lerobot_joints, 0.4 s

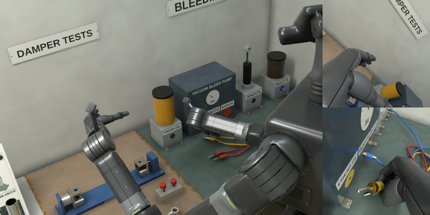R joints 30 4 -12 65 -35 -96 127, 534 -326 34, 37 -17 -92, -40 -92 1, 0, tips 12 58 101, 24 28 93, 7 46 63, -10 43 55, -22 42 50. L joints 38 25 -9 95 68 -61 66, 589 142 387, 14 -97 -17, -96 -18 21, 96, tips 15 12 123, 21 -106 124, 4 -106 125, -13 -107 122, -28 -104 102. Torso joints 396. Base. Camera -274 889 1124, 55 -63 -54, -79 -61 -8
{"right_j1.pos": 29.9, "right_j2.pos": 3.6, "right_j3.pos": -12.1, "right_j4.pos": 65.5, "right_j5.pos": -34.5, "right_j6.pos": -96.4, "right_j7.pos": 126.5, "right_grip.pos": 0, "right_thumb_x.pos": 12.1, "right_thumb_y.pos": 57.5, "right_thumb_z.pos": 100.5, "right_index_x.pos": 23.7, "right_index_y.pos": 27.6, "right_index_z.pos": 92.8, "right_middle_x.pos": 6.7, "right_middle_y.pos": 46.3, "right_middle_z.pos": 62.8, "right_ring_x.pos": -10.3, "right_ring_y.pos": 42.8, "right_ring_z.pos": 55.3, "right_little_x.pos": -22.0, "right_little_y.pos": 42.1, "right_little_z.pos": 50.5, "left_j1.pos": 38.3, "left_j2.pos": 24.9, "left_j3.pos": -8.8, "left_j4.pos": 94.6, "left_j5.pos": 67.7, "left_j6.pos": -61.0, "left_j7.pos": 65.6, "left_grip.pos": 100, "left_thumb_x.pos": 15.0, "left_thumb_y.pos": 12.0, "left_thumb_z.pos": 123.1, "left_index_x.pos": 21.1, "left_index_y.pos": -105.6, "left_index_z.pos": 124.2, "left_middle_x.pos": 4.0, "left_middle_y.pos": -106.2, "left_middle_z.pos": 125.3, "left_ring_x.pos": -12.6, "left_ring_y.pos": -106.9, "left_ring_z.pos": 121.5, "left_little_x.pos": -28.2, "left_little_y.pos": -104.4, "left_little_z.pos": 102.2, "t1.pos": 396.5, "forward.pos": 0.0, "left.pos": 0.0, "turn_left.pos": 0.0}

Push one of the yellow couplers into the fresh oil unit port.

{"right_j1.pos": 29.9, "right_j2.pos": 3.6, "right_j3.pos": -12.1, "right_j4.pos": 65.5, "right_j5.pos": -34.5, "right_j6.pos": -96.4, "right_j7.pos": 126.5, "right_grip.pos": 0, "right_thumb_x.pos": 23.1, "right_thumb_y.pos": 71.5, "right_thumb_z.pos": 86.1, "right_index_x.pos": 24.6, "right_index_y.pos": 27.0, "right_index_z.pos": 91.9, "right_middle_x.pos": 6.6, "right_middle_y.pos": 45.1, "right_middle_z.pos": 61.8, "right_ring_x.pos": -10.4, "right_ring_y.pos": 42.8, "right_ring_z.pos": 55.0, "right_little_x.pos": -21.7, "right_little_y.pos": 42.1, "right_little_z.pos": 50.6, "left_j1.pos": 38.3, "left_j2.pos": 25.0, "left_j3.pos": -8.8, "left_j4.pos": 94.6, "left_j5.pos": 67.7, "left_j6.pos": -61.0, "left_j7.pos": 65.6, "left_grip.pos": 100, "left_thumb_x.pos": 15.0, "left_thumb_y.pos": 11.9, "left_thumb_z.pos": 123.1, "left_index_x.pos": 21.1, "left_index_y.pos": -105.6, "left_index_z.pos": 124.2, "left_middle_x.pos": 4.0, "left_middle_y.pos": -106.2, "left_middle_z.pos": 125.3, "left_ring_x.pos": -12.6, "left_ring_y.pos": -106.9, "left_ring_z.pos": 121.5, "left_little_x.pos": -28.2, "left_little_y.pos": -104.4, "left_little_z.pos": 102.2, "t1.pos": 396.5, "forward.pos": 0.0, "left.pos": 0.0, "turn_left.pos": 0.0}
